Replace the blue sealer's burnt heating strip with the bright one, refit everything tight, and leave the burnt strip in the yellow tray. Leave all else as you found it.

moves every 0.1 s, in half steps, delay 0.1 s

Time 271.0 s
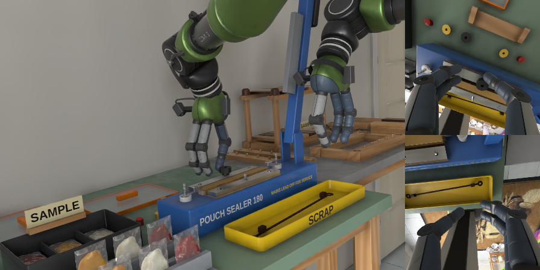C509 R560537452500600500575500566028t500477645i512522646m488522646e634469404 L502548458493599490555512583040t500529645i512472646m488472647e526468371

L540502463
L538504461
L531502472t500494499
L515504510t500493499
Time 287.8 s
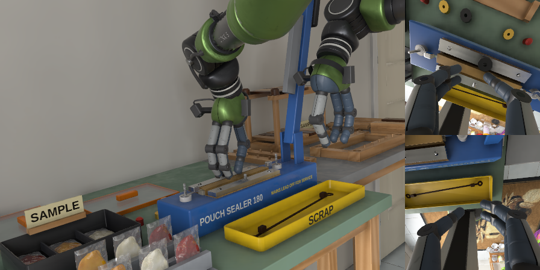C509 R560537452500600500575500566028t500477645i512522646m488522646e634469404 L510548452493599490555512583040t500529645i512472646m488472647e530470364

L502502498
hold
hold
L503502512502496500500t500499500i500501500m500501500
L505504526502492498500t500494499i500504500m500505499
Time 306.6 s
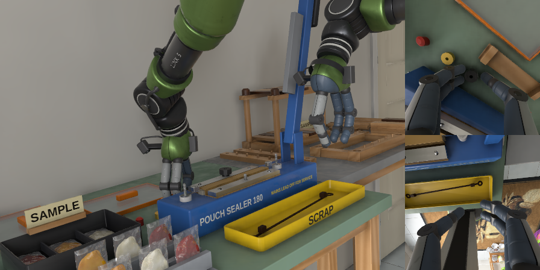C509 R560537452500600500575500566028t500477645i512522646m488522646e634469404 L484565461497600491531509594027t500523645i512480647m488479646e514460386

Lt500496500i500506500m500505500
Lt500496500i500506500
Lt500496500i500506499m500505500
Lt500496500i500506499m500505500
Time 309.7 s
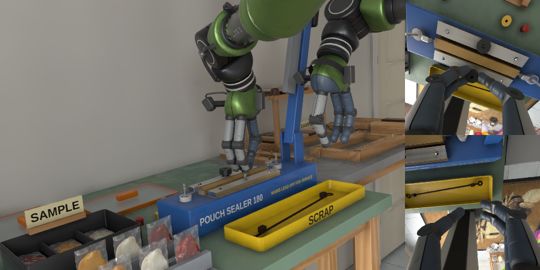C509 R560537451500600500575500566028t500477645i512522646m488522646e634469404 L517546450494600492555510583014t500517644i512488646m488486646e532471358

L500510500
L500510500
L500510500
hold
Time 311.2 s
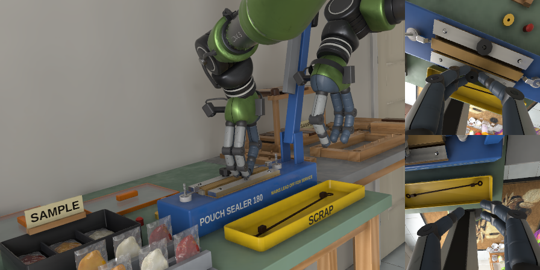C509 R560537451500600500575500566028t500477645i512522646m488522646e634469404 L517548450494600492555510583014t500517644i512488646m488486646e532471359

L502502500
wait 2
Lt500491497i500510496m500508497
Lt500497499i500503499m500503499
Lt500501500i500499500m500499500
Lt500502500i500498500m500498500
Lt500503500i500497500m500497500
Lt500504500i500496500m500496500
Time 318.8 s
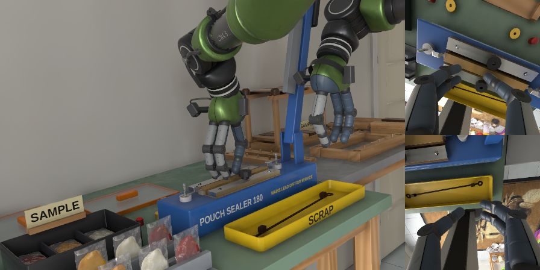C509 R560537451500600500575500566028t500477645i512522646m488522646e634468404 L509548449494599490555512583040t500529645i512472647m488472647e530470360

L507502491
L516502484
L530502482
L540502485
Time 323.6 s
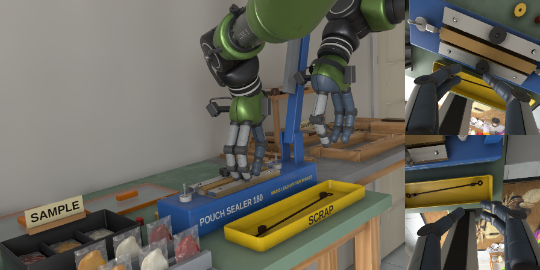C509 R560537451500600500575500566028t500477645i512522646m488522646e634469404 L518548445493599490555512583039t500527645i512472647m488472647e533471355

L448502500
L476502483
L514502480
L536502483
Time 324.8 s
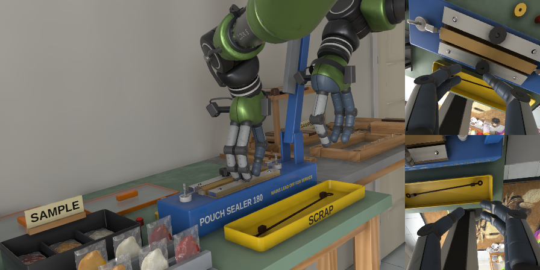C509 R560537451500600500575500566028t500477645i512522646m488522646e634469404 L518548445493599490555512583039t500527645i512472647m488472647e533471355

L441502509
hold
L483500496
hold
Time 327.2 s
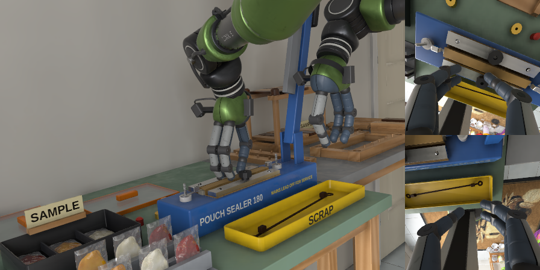C509 R560537451500600500575500566028t500477645i512522646m488522646e634468404 L512548448493599491554512583042t500531646i512472647m488472647e531471358

L536504461t500495500
L531504472
L513502510t500492499
L491502545
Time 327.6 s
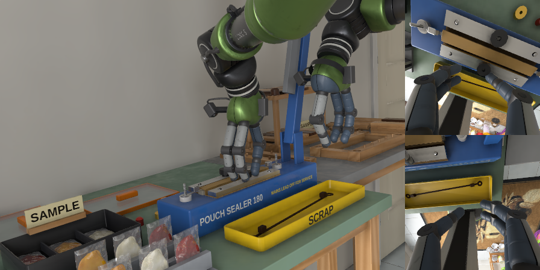C509 R560537452500600500575500566028t500477645i512522646m488522646e634468404 L518548443493599490554512583043t500531646i512472647m488472647e533471353

L458502550t500499500
L435502530t500501500
L448502500t500502500
L476502483
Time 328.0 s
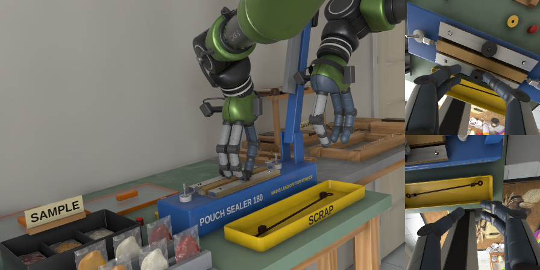C509 R560537451500600500575500566028t500477645i512522646m488522646e634469404 L514548449494599490555512583039t500528645i512472647m488472647e531470360

L514500480
L536500483
L541502477
L540504463
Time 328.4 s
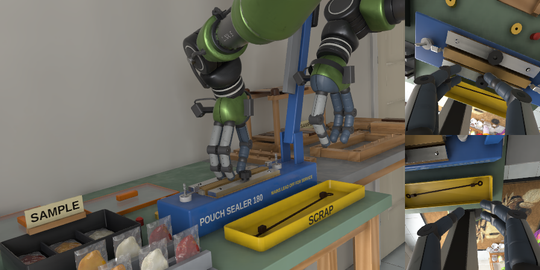C509 R560537451500600500575500566028t500477645i512522646m488522646e634468404 L512548448493599491554512583042t500531646i512472647m488472647e531471358

L536504461t500496500
L531504472t500494500
L513502510t500492499
L491502545
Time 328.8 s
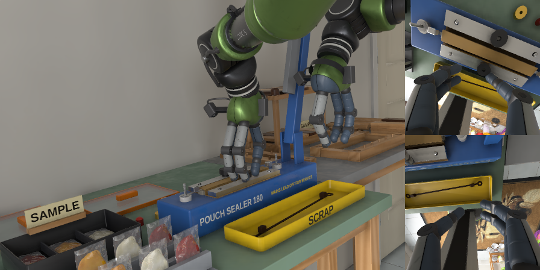C509 R560537452500600500575500566028t500477645i512522646m488522646e634468404 L518548443493599490554512583043t500532646i512472647m488472647e533471353

L458502550t500499500
L435502530t500502500
L448502500
L476502483
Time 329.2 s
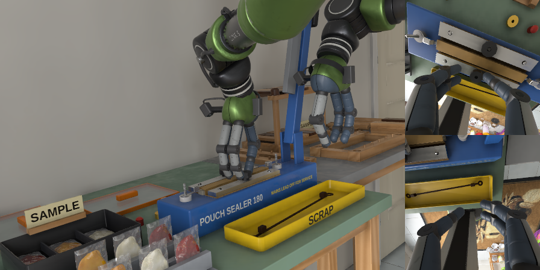C509 R560537451500600500575500566028t500477645i512522646m488522646e634469404 L514548449494599490555512583039t500528646i512472647m488472647e531470360

L514502480
L536500483
L541502477
L538504463t500498500
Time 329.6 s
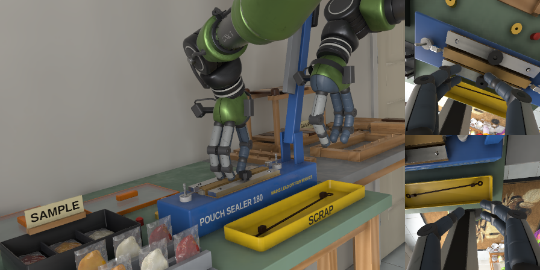C509 R560537451500600500575500566028t500477645i512522646m488522646e634468404 L512548448493599491554512583042t500531646i512472647m488472647e531471358

L534504462t500495500
L531504472t500493499
L513502510t500492499
L493502543t500494499
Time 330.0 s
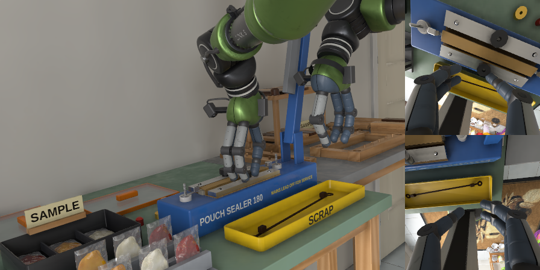C509 R560537452500600500575500566028t500477645i512522646m488522646e634468404 L518548443493599490554512583043t500532646i512472647m488472647e533471353

L458502550t500499500
L435502530t500501500
L446502501t500502500
L476502483
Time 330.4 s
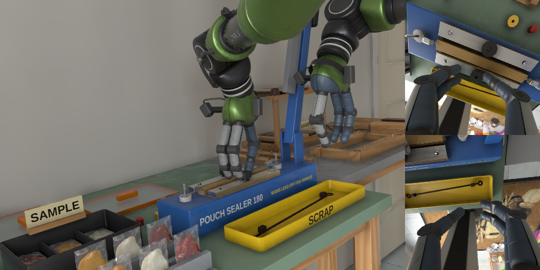C509 R560537451500600500575500566028t500477645i512522646m488522646e634469404 L514548449494599490555512583039t500528645i512472647m488472647e531470360

L514500480
L536500483
L541502477
L540504463
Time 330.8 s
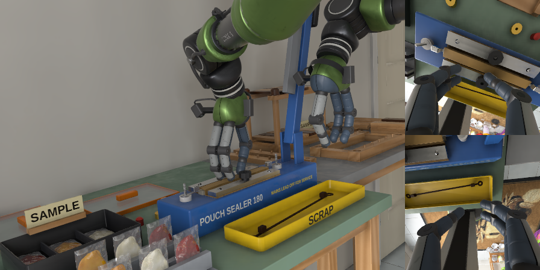C509 R560537451500600500575500566028t500477645i512522646m488522646e634468404 L512548448493599491554512583042t500531646i512472647m488472647e531471358

L536504461t500495500
L531504472t500493499
L513502510t500492499
L491502545t500494499
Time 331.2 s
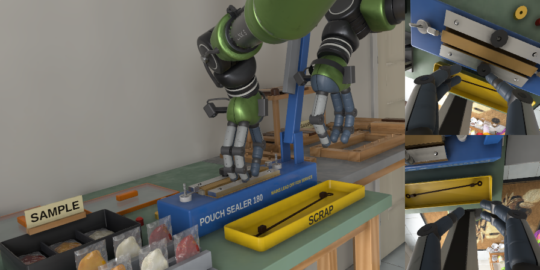C509 R560537452500600500575500566028t500477645i512522646m488522646e634468404 L518548443493599490554512583043t500532646i512472647m488472647e533471353

L458502550t500499500
L435502530t500501500
L441502509t500502500
hold
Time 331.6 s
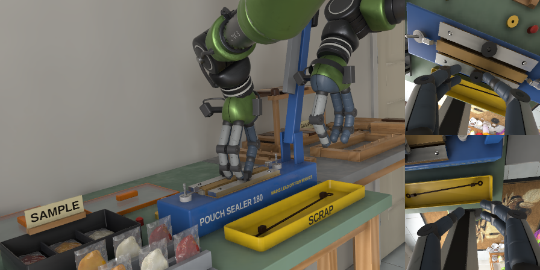C509 R560537451500600500575500566028t500477645i512522646m488522646e634469404 L515548449493599490555512583039t500527645i512472647m488472647e531470360

hold
hold
L500502498
hold
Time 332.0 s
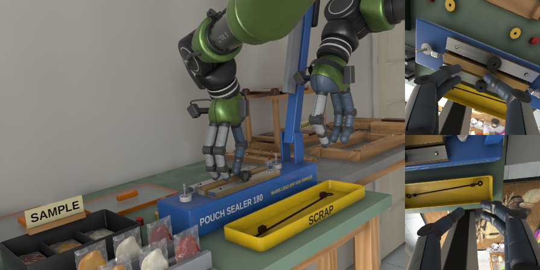C509 R560537451500600500575500566028t500477645i512522646m488522646e634468404 L509548449494599490555512583040t500529645i512472647m488472647e530470361

L500502498
L507502491
L514502482
L530502482
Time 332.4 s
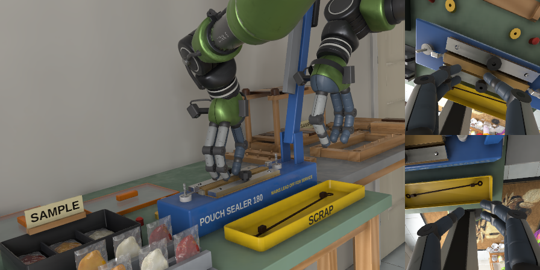C509 R560537452500600500575500566028t500477645i512522646m488522646e634469404 L509548449493599490555512583040t500529645i512472647m488472647e530470361

L540502485
L541502477
L540504463
L536504461t500496500
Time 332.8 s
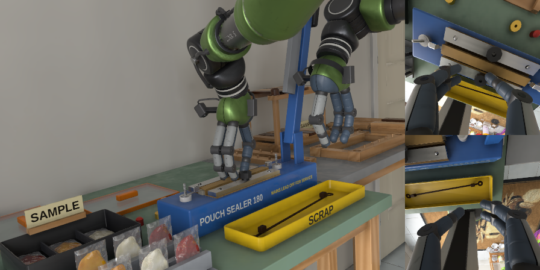C509 R560537452500600500575500566028t500477645i512522646m488522646e634469404 L513548447493599491554512583044t500532646i512472647m488472647e532471357

L531504472t500494500
L513502510t500492499
L491502545
L458502550t500499500
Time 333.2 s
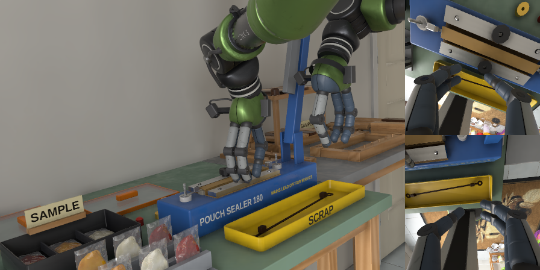C509 R560537451500600500575500566028t500477645i512522646m488522646e634468404 L518548443493599490555512583040t500529646i512472647m488472647e533471353

L435502530t500501500
L448502500t500502500
L475500481
L514500480
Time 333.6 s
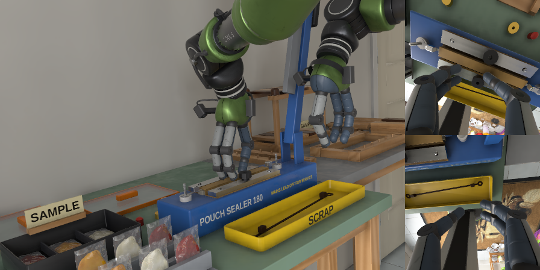C509 R560537452500600500575500566028t500477645i512522646m488522646e634469404 L511548449494599490555512583040t500528645i512472647m488472647e531470360

L536500483
L541502477
L540504463t500498500
L536504461t500495500
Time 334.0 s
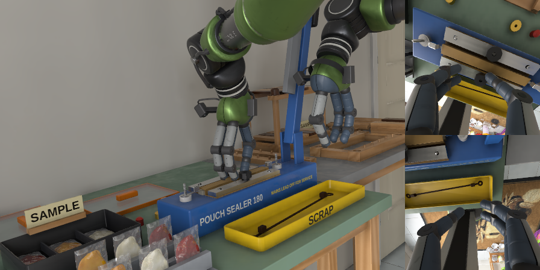C509 R560537451500600500575500566028t500477645i512522646m488522646e634468404 L514548447493599491554512583044t500533646i512472647m488472647e532471357

L531504472
L513502510t500492499
L491502545t500494499
L458502550t500499500
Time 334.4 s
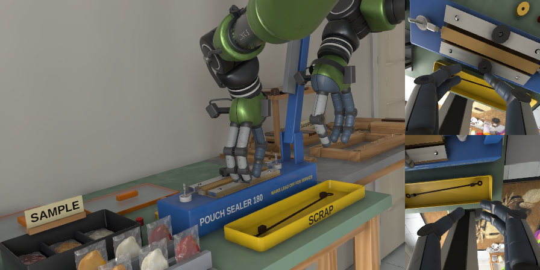C509 R560537451500600500575500566028t500477645i512522646m488522646e634469404 L518548443493599490555512583040t500529646i512472647m488472647e533471353

L435502530t500501500
L448502500t500502500
L476502483
L514502480
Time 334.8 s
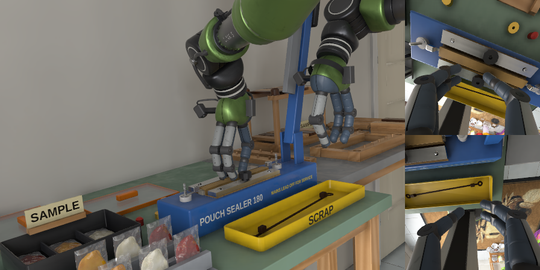C509 R560537452500600500575500566028t500477645i512522646m488522646e634469404 L511548449494599490555512583039t500528646i512472647m488472647e531470360

L536500483
L541502477
L540504463
L536504461
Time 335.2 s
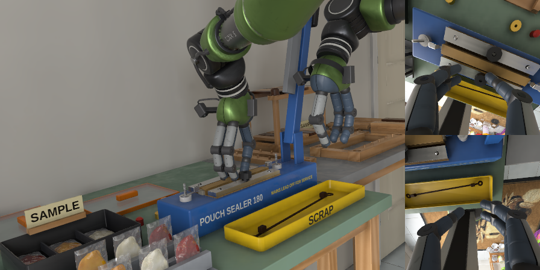C509 R560537451500600500575500566028t500477645i512522646m488522646e634468404 L514548447493599491554512583044t500533646i512472647m488472647e532471357

L532504466t500494499
L522502479t500492499
L513502490
Lt500499500
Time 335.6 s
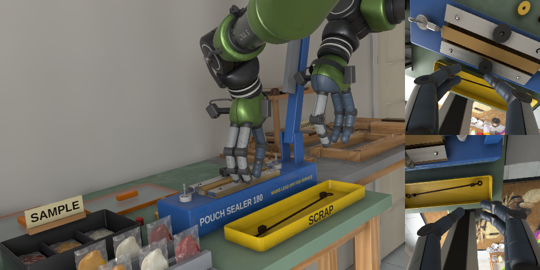C509 R560537451500600500575500566028t500477645i512522646m488522646e634468404 L519548442493599490555512583040t500529645i512472647m488472647e534471352

Lt500501500
Lt500502500
hold
L502502500t500498500i500503500m500503500
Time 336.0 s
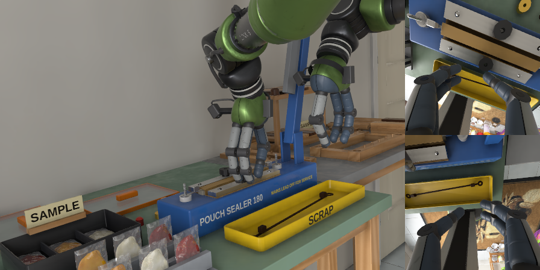C509 R560537452500600500575500566028t500477645i512522646m488522646e634469404 L519548442493599490555512583040t500528645i512472647m488472647e534471352

L503502512502496500500t500496499i500504499
L505504526502492500500t500497500i500503500
L501506538502488498500t500496499i500504499m500504499
L493508541502488498500t500501501i500501500m500501500
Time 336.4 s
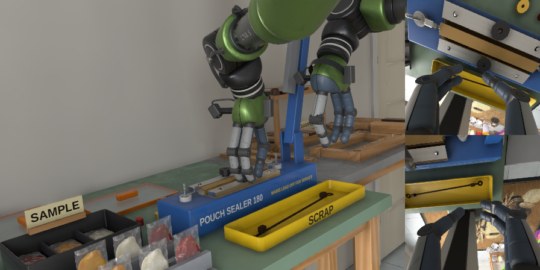C509 R560537451500600500575500566028t500477645i512522646m488522646e634469404 L520548444494599490553511584035t500526645i512475646m488475646e533471353

L486508532504490498500t500501501
L482506520504492500500
L485504508i500499500m500499500
hold
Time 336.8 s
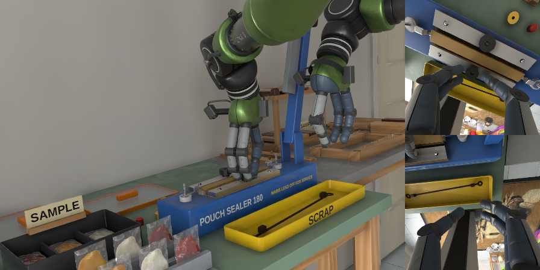C509 R560537452500600500575500566028t500477645i512522646m488522646e634469404 L518549449495600491549510587033t500526645i512476646m488476646e532471358

L496504499500498500500
hold
hold
hold
Lt500495500i500504500m500504500
